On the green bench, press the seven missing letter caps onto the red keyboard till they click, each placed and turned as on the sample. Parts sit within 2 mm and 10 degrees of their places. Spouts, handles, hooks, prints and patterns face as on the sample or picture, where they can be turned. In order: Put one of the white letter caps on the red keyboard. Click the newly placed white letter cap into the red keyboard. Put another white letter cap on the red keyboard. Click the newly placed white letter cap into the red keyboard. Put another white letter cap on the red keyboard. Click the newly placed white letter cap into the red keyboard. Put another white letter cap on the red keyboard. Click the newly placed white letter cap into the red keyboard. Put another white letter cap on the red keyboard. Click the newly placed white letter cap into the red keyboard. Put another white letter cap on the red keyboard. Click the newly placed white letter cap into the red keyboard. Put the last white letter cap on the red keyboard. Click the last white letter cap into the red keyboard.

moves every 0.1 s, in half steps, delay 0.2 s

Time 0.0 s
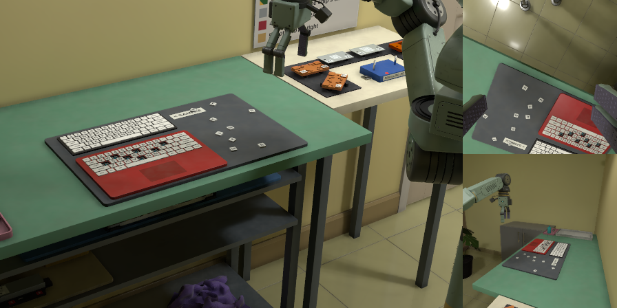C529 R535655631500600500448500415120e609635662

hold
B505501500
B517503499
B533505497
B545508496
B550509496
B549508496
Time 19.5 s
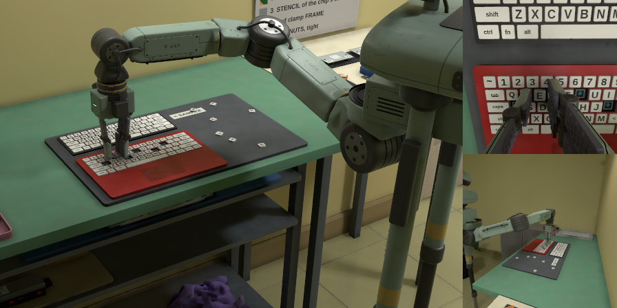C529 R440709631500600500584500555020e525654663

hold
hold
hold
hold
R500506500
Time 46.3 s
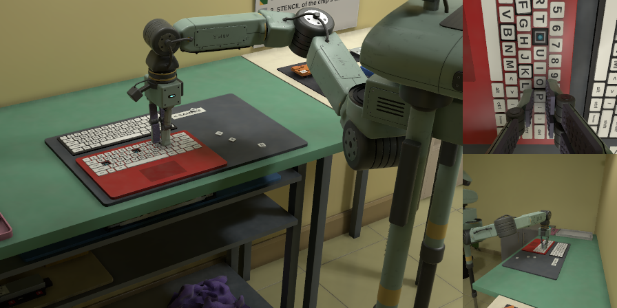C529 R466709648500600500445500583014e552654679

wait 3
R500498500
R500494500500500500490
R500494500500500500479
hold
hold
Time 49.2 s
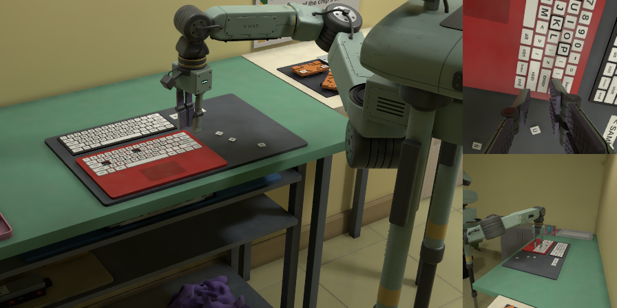C529 R485702653499600500428499569024e570652682

R572516517499474497500
R551520513499484497500
R530522509498490499500
R514518504
R504512500
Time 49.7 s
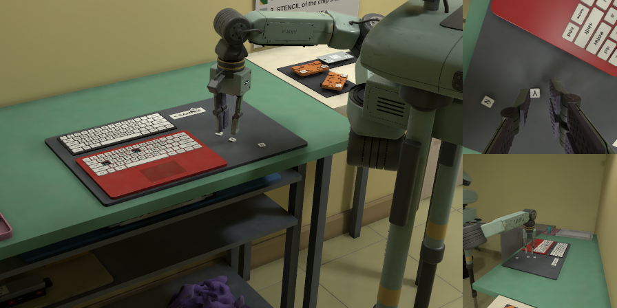C529 R506706658500600500413500550024e591659684

R500506500501500498500
hold
hold
R500510500
R498518499
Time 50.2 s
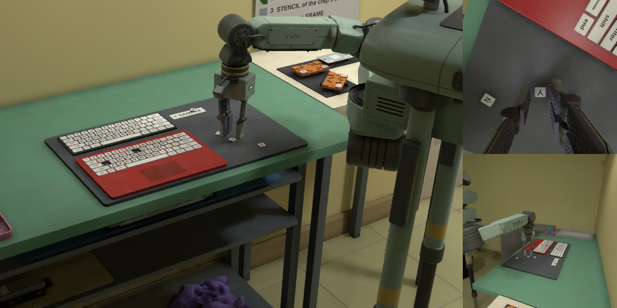C529 R507708658500600500412500548024e593660685

R497516501
R499510502
R500506500
hold
hold
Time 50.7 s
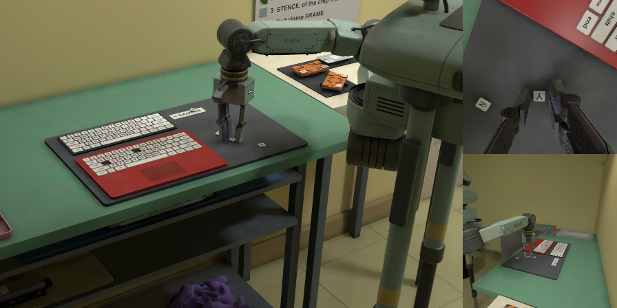C529 R507712658500600500412500548024e593662685

R500502500500500500490
R500502500500500500490
R500502500500500500490
R500502500500500500491
hold
hold
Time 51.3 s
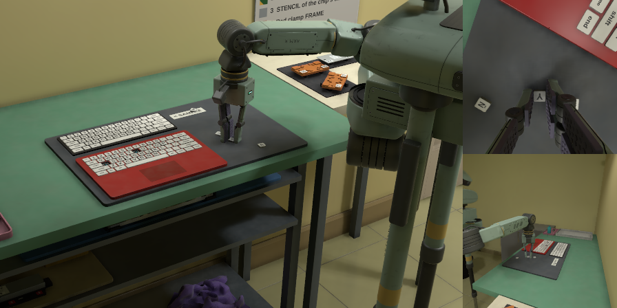C529 R507712658500600500412500548015e593662685

R500500500500500500495
hold
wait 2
R500484500
R498468499500498500500
R489464495500494500500
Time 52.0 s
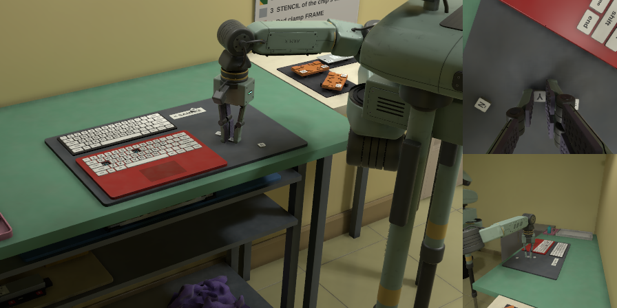C529 R507711658500600500412500548014e593662685

R475466491500486500500
R454474483500474500500
R432482476500464500500
R415488470500452500500
R404492466500446500500
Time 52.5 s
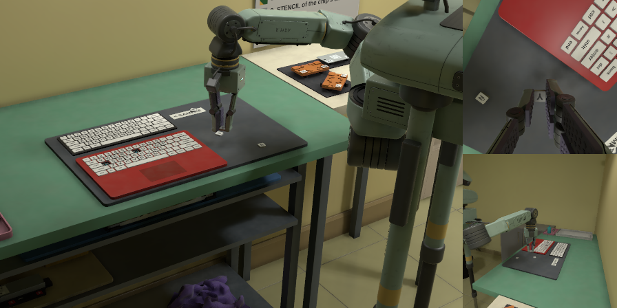C529 R500703656500600500406500534014e586658685

R399498465502444501500
R397500464501442503500
R402504465501444503500
R404508466501446503500
R410514467501450503500
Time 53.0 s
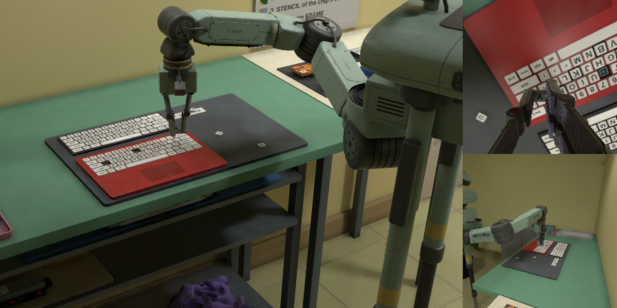C529 R473701646501600500401501483014e556659682

R424518474499458502500
R445518482499470502500
R466520490502482501500
R484516495501492503500
R497512498
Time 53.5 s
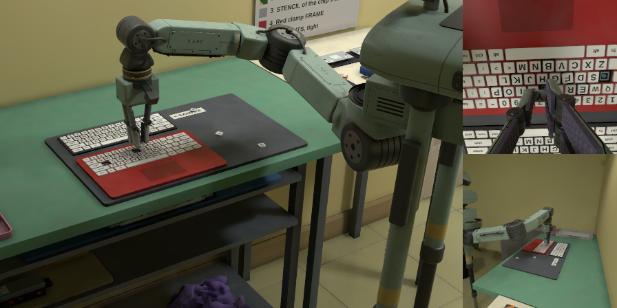C529 R453705639501600500415500447014e535662673

R502506501500500500500
hold
hold
R500504500
R500508500
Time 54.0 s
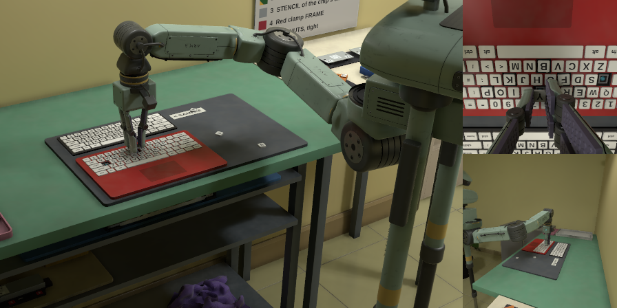C529 R452708639500600500416500445014e534664673

R498510499
R500506500
R500504500
R500502500500500500510
R500500500500500500506
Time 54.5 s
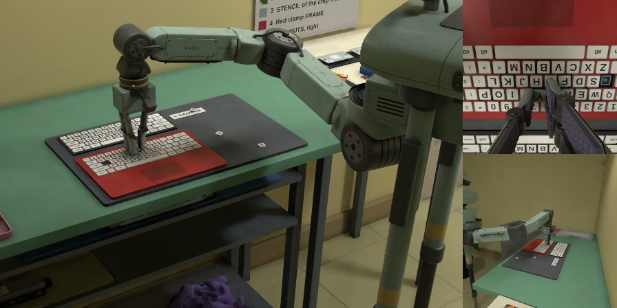C529 R452709639500600500416500445014e533664673

hold
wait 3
R500498500
R500494500500500500490
R498494499500500500479
hold
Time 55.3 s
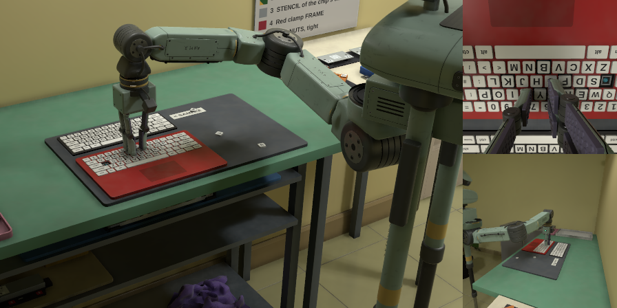C529 R452709639500600500416500445020e533664673

hold
hold
hold
R500502500
R500506500
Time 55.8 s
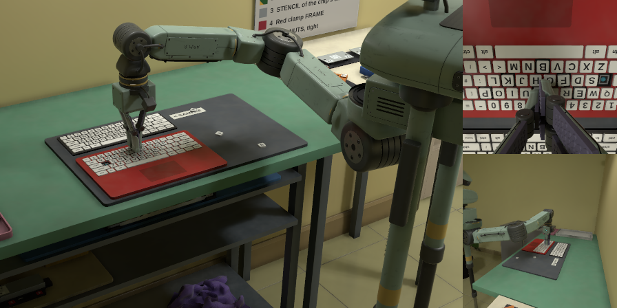C529 R451708639500600500416500445000e533664673

R502512501
R500520500
R500522500
R501524498
hold
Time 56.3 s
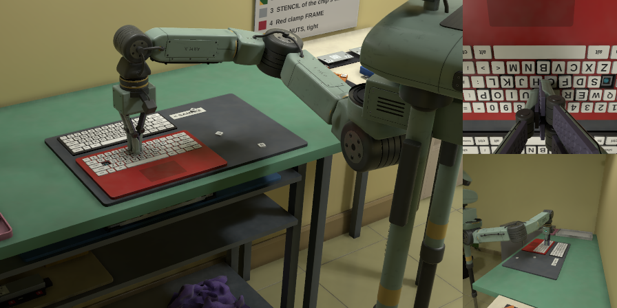C529 R452710639500600500416500445000e533665673

hold
R500498500
R501476503
R507462511500504500500
R515462526500510500524
R525474551500520500500e538474514
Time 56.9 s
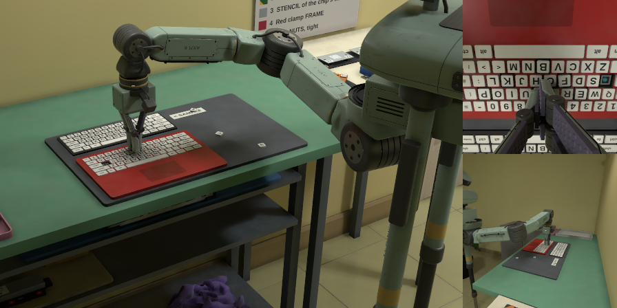C529 R451708639500600500416500445000e533664673

R537482573500528500500e558464520
R549488595500536500500e573474527
R552494601500540500500
R555498608500542500500
R555500608500542500500
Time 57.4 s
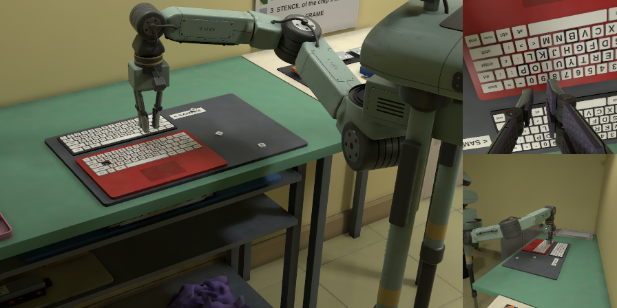C529 R460701655500600500407500464021e546657677

R554504607500542500500
R554510607501540498500
R552516598501538498500
R542518580500532500500
R529522559500522500500
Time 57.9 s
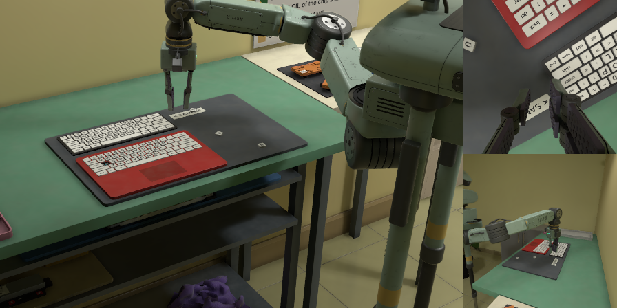C529 R475702685500600500400500504024e564658683

R518524535501514498500
R508520514
R502514504
hold
R498502499
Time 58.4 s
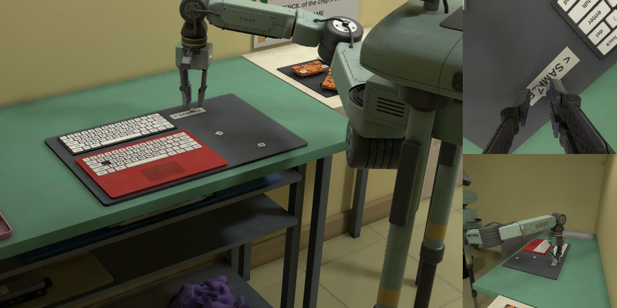C529 R482708698500600500403500523024e570660685

hold
hold
R497508501
R497516501
R498516499
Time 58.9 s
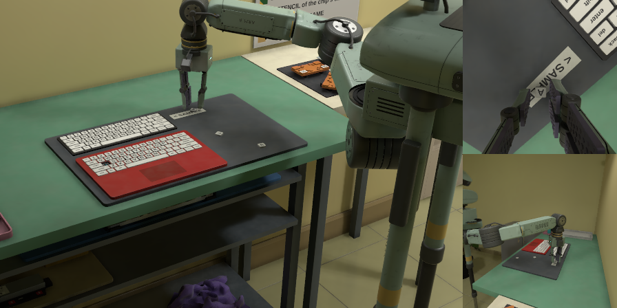C529 R482709698500600500403500522024e570661685

R500512500
hold
hold
R500500500500500500487
hold
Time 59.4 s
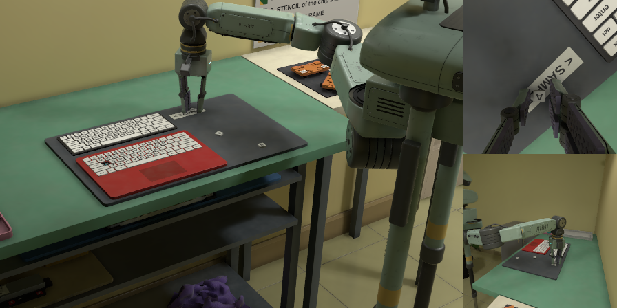C529 R482712699500600500403500522024e570662685

hold
hold
hold
hold
R500500500500500500495
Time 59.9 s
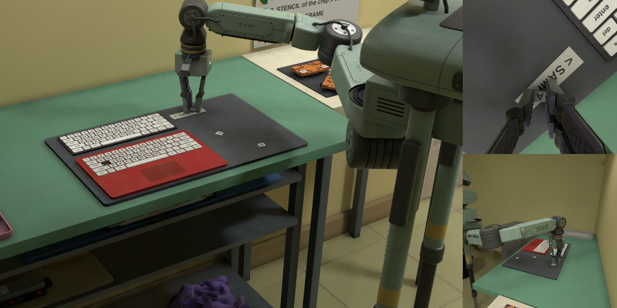C529 R482712699500600500403500522015e570662685

hold
hold
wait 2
R500482500
R499464497
R495460490500496500500
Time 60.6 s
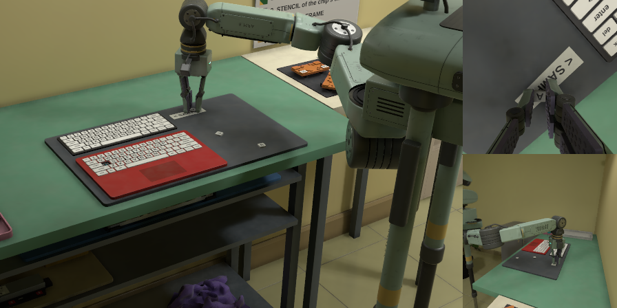C529 R482711699500600500403500522014e570662685

R486464477500492500500
R471472456500486500500
R459478434500480500500
R450486417500476500500
R443492406500472500500
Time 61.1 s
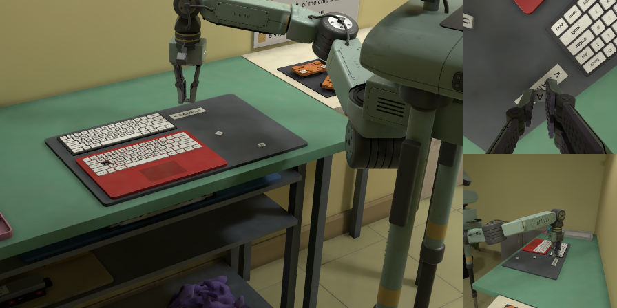C529 R477702691500600500401500514014e567658684

R442498405500470500500
R442500405500470500500
R441500402499468502500
R442500405499470502500
R441500402499470502500
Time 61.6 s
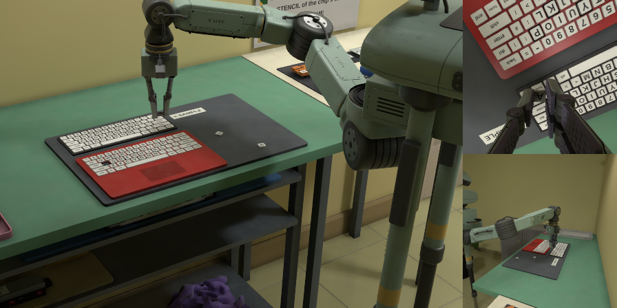C529 R462700665501600501401501487014e551656679

R442500405500470500500
R442504405500470500500
R441510402499470502500
R448514413499474502500
R455518425499476502500
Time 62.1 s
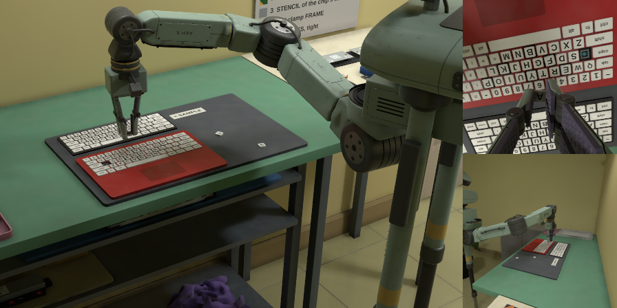C529 R446701638501600500409501459014e531656669

R469522448500484500500
R481524469500490500500
R491518487
R498514496
R500508500
